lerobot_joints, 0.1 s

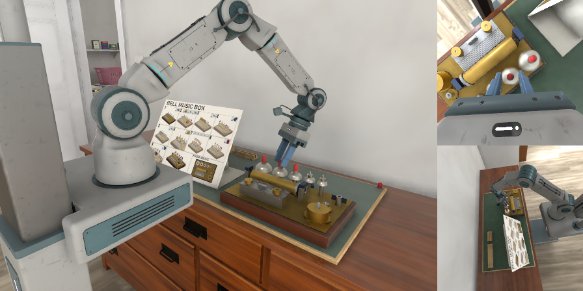R joints 16 49 -15 88 16 68 -1, 508 -196 133, -33 24 -91, 58 81 1, 36. Torso joints 612. Base. Camera -273 -589 462, 72 62 -31, 65 -76 0
{"j1.pos": 15.9, "j2.pos": 49.2, "j3.pos": -14.7, "j4.pos": 88.2, "j5.pos": 15.6, "j6.pos": 68.5, "j7.pos": -1.1, "grip.pos": 32, "t1.pos": 611.6, "forward.pos": 0.0, "left.pos": 0.0, "turn_left.pos": 0.0}

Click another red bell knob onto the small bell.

{"j1.pos": 15.7, "j2.pos": 47.5, "j3.pos": -14.9, "j4.pos": 88.3, "j5.pos": 15.2, "j6.pos": 70.1, "j7.pos": -0.9, "grip.pos": 32, "t1.pos": 611.6, "forward.pos": -0.1, "left.pos": 0.0, "turn_left.pos": 0.0}
